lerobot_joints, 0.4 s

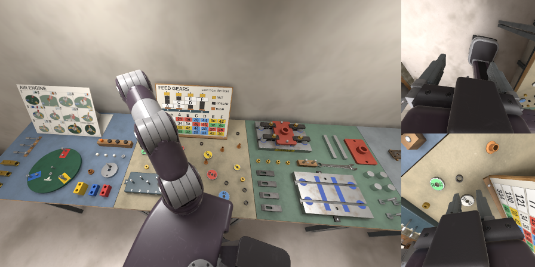R joints 42 46 21 81 -1 32 -35, 387 -489 86, -1 0 -100, -12 -99 0, 35. L joints 18 15 8 124 0 33 -18, 357 283 237, 0 0 -100, 0 -100 0, 94. Torso joints 821. Base. Head -72 54. Camera -36 -70 827, 18 -55 -81, -95 -30 0
{"right_j1.pos": 42.5, "right_j2.pos": 46.2, "right_j3.pos": 21.1, "right_j4.pos": 81.4, "right_j5.pos": -0.5, "right_j6.pos": 31.9, "right_j7.pos": -34.9, "right_grip.pos": 37, "left_j1.pos": 17.8, "left_j2.pos": 15.0, "left_j3.pos": 8.1, "left_j4.pos": 124.3, "left_j5.pos": 0.1, "left_j6.pos": 32.6, "left_j7.pos": -17.9, "left_grip.pos": 100, "t1.pos": 820.8, "forward.pos": 0.0, "left.pos": 0.0, "turn_left.pos": 0.0, "pan.pos": -72.3, "tilt.pos": 54.4}

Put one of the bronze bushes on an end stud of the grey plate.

{"right_j1.pos": 43.4, "right_j2.pos": 66.3, "right_j3.pos": 9.6, "right_j4.pos": 56.0, "right_j5.pos": 0.2, "right_j6.pos": 48.3, "right_j7.pos": -34.7, "right_grip.pos": 37, "left_j1.pos": 17.9, "left_j2.pos": 14.9, "left_j3.pos": 8.1, "left_j4.pos": 124.4, "left_j5.pos": 0.1, "left_j6.pos": 32.6, "left_j7.pos": -17.9, "left_grip.pos": 100, "t1.pos": 820.8, "forward.pos": 0.0, "left.pos": 0.1, "turn_left.pos": 0.0, "pan.pos": -72.3, "tilt.pos": 54.4}
